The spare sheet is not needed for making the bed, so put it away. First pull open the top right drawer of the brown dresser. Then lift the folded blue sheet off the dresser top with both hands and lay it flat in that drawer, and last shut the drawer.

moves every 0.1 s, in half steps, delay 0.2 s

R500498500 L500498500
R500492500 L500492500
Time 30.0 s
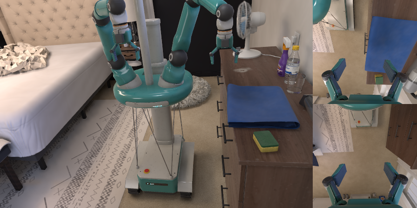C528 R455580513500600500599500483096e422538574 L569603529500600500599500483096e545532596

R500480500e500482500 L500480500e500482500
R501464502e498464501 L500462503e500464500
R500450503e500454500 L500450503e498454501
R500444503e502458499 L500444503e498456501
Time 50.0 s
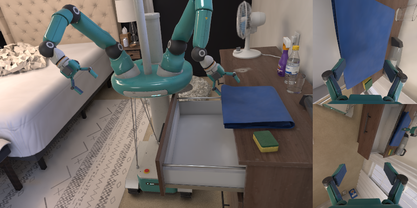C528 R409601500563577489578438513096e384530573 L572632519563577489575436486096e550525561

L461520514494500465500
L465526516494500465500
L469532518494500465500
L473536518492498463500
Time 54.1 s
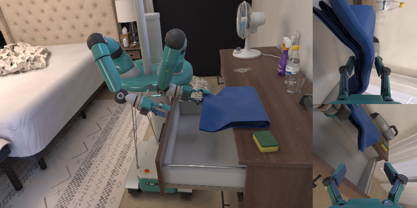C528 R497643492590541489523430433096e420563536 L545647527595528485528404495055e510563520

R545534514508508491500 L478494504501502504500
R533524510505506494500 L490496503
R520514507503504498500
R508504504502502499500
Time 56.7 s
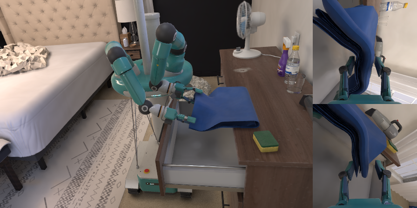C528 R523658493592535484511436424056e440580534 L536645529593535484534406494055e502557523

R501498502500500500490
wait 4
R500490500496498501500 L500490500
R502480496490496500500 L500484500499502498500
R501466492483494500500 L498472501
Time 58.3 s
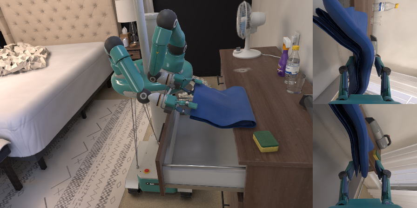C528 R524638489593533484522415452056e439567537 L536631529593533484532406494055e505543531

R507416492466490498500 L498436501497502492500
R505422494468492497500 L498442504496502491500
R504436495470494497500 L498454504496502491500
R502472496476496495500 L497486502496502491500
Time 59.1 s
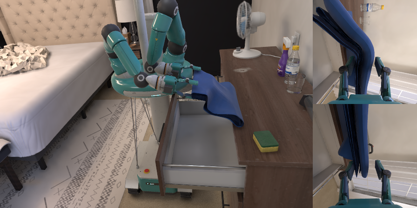C528 R526614487596523484523403495056e437555541 L535615529596523484523403496055e506535538

R500600497499500498500 L500596503
R499600498 L500596503
R513608498499500506500 L513612500500502507500
R531608494 L530614497
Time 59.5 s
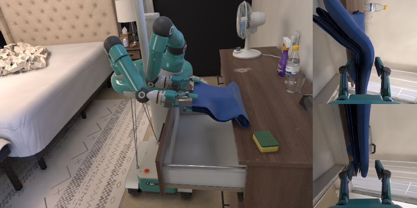C528 R524631486597517483517401497055e438570536 L534632529597516484516401497055e498554526

R528586494 L528590497
R503498500500500503500 L503498500501502502500
R503502500
hold
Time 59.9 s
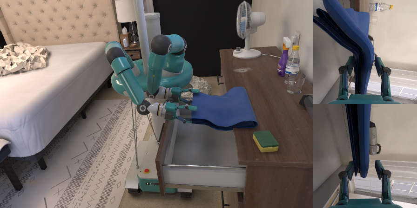C528 R524645486597519484519402497056e439580534 L534645529597516483516401497056e496568520

R503500500500500500500
hold
hold
R502494499 L501494502501500502500
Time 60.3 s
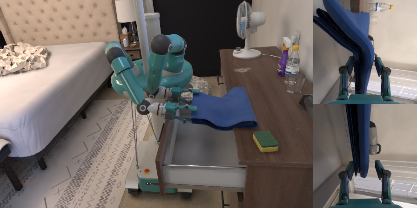C528 R524645486597518484518402497056e439580534 L534645529597516483516401497055e496569520

R500486497500502497500 L501484502501500504500
R499468498499502498500 L500468503
R496450498 L495452504
R494432499 L494434505500500503500
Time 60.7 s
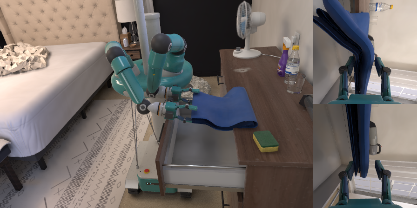C528 R525644486597519484519402496056e439579534 L534644529597517483516401497055e496567521

R496420498500502497500 L495420504500500503500
R497410500502502499500 L498410504499500506500
R499402498 L499404506
R500400500499500498500 L499402506500500503500
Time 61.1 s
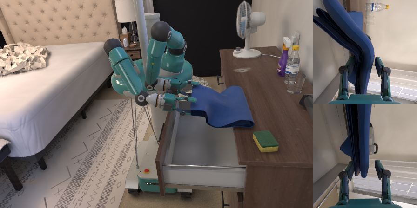C528 R524632486596521483520402497056e437568536 L533632529597518483518402496055e497553527

R499402498 L498402504500502503500
R499410498500500497500 L498410504500502503500
R499422498500500497500 L498422504
R499442498 L500444503498502501500
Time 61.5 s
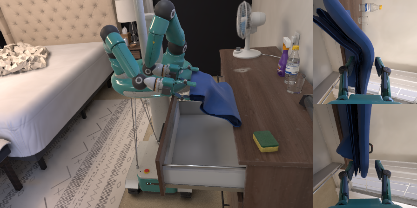C528 R524612486596523483523403497056e435554542 L533613529596521484521402496055e504533540

R500460497 L500462503
R500480497 L500480503
R498490497 L500490503
hold
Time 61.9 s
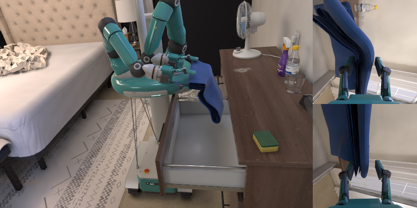C528 R524601486596525484524403497056e434547546 L533601529596522484522403496055e510525550

hold
R493498498 L494500505498500501500
R487504500500500497500 L486504505500500503500
R477514500 L478514507
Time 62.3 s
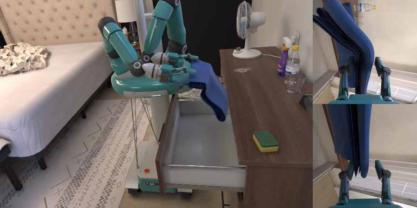C528 R524600486596524483524403496056e434546546 L533600529596522483522402496055e511524550

R471524502502502499500 L473524508500502503500
R470538503 L472538509501502504500
R474550502502500499500 L475552506
R484566499 L485566504
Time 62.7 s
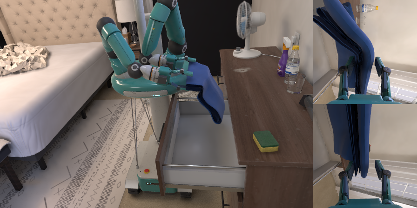C528 R520604487595526484526403496056e432547545 L529604530596524484523403496055e506526548

R498574497 L497574502
R509578496501500494500 L508578501
R516578495500500493500 L518580501499502498500
R524580495498500491500 L524582499499502496500
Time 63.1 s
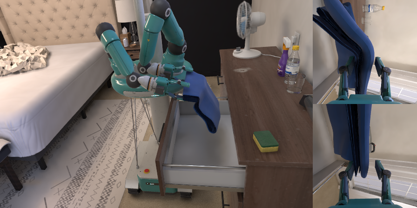C528 R517617487595527484527404496056e431553541 L526617530595525484525403495055e498536540

R526582495500500490500 L527582500499500496500
R525584494500500490500 L526582498499500496500
R521582494500502490500 L523582500499500496500
R516578498498502491500 L517578502499500496500
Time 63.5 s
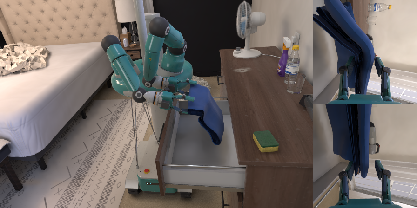C528 R521633486595525484525403497056e436568536 L530633529596523483523403496055e495554527

R509570498 L511572504
R500556500500500497500 L501558504500500503500
R490540500502500503500 L491542504502500509500
R477520502502502513500 L479522508503500518500
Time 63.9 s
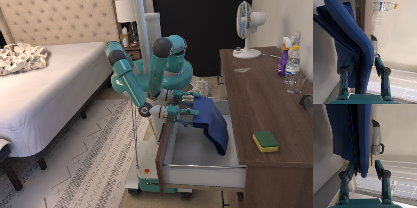C528 R526652486596522484521402497056e441585533 L535652528597519483519402496055e497574518

R469502506503502520500 L470506510504500525500
R462490506505500526500 L463494510504500532500
R460486507506500531500 L458490511505500534500
R459486506506500531500 L458490511505500536500
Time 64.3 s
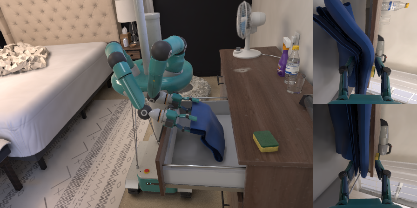C528 R522658486593532484532405495056e439584533 L531659529594530483530405494055e495574519

R460490507507500532500 L460492510506500538500
R462494506507500532500 L462496509506500538500
R466498505506500531500 L464502509505500536500
R471500504504500529500 L469504508505500534500
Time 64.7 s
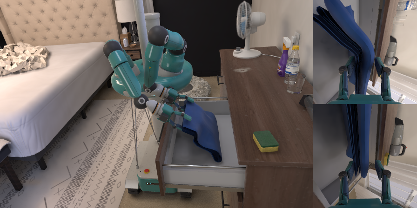C528 R514657488582556486555417490055e437571535 L523657531583554486553416491055e494558525

R475500504504500525500 L473504508504500529500
R482500503503500518500 L480502507504500522500
R488498501501500512500 L486500505504500515500
L494498505502500509500
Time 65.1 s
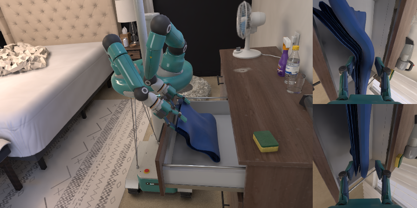C528 R508657489569571488570430488055e437565537 L517658532570570487569429488055e498548529

hold
hold
R500498500500500500500
hold
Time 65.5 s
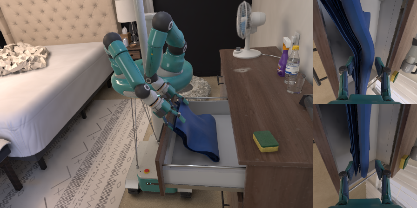C528 R506658489562577489576437487055e438563538 L515659532564576488575435487055e499546530

R501496502
hold
R501498502500500500500
hold
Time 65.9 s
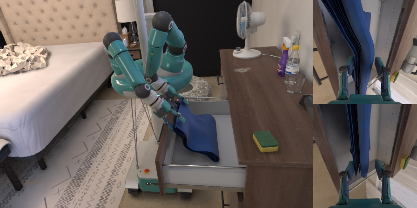C528 R506658489562578489577437487055e438563538 L514659532563576488575436487055e500546530

R500498500
hold
R500498500500500500525
hold
hold
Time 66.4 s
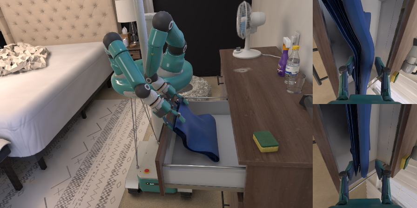C528 R506658489562578489577437487055e438563538 L514659532563577489575436487055e500546530

L501496502502500499500
hold
hold
hold
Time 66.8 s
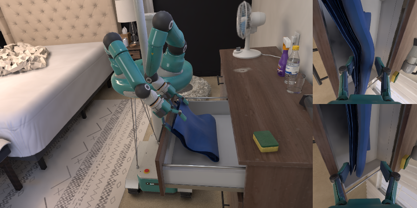C528 R505658489562578489577437487081e438563538 L514659532563577488576436487055e500546530

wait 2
R497492502499500498500
R491484502499500496500
R481470502
R469460506500500497504
R453450508500500500500 L500498500501498502500
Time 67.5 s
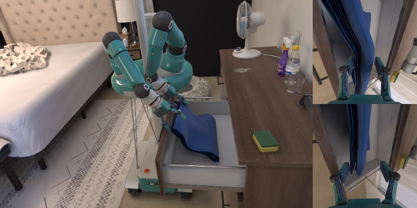C528 R505656489563577489576436487081e437562538 L514659532563577488576436487055e500546530

R437446510500500500507 L498498501501498504500
R424446509 L497502502504500512500
R414450509500500500503 L497508502504500519500
R410454510 L501516502506498525500
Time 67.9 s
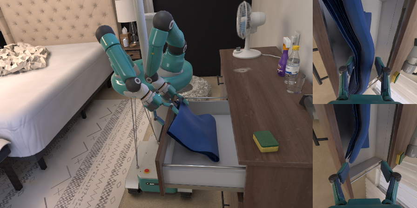C528 R495647490564576489575435487087e429553541 L514659532562578489577437487055e500546531

R407456510501500502503 L504526499506498528500
R406458508 L512538499505498526500
R405458507501498502503 L516548498506498521500
R405458507 L520556500505500514500
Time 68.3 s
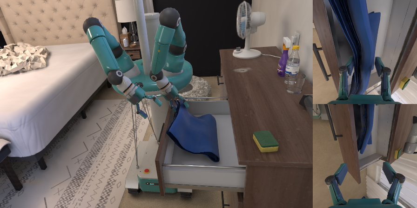C528 R476637492564576488575435487093e415544546 L514663532547588491586452485055e510544530

R406458508 L523556498502498503500
R412460509 L524552499500498493500
R419464508 L526550498499498486500
R439472506 L533546498498500481500
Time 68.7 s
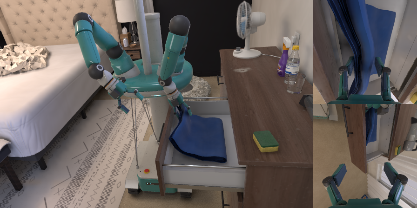C528 R456629493563577489575436487096e402538554 L518675532538592493591462484055e518553524

R462482503 L541540494497500480500
R481490502 L545534494497498480500
L544526495497498480500
L536518495497498482500
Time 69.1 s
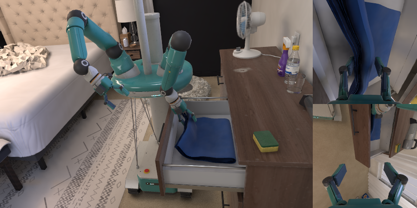C528 R442623495563577489575436487096e395536559 L525685531549587491585450485055e518568517

R501498502 L523510498499500488500
L512504499
hold
L506498501
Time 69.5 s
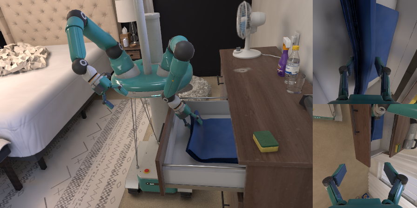C528 R441623495563577489576436487096e395536559 L532690529559580490579440486055e520578515

hold
L500498500500500500500
hold
hold
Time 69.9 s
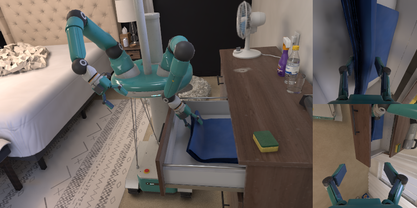C528 R441623495563577489576436487096e395536559 L532690529559580490579441486055e521578515

hold
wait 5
L500498500500500500540
L500498500500500500540
L500498500500500500540
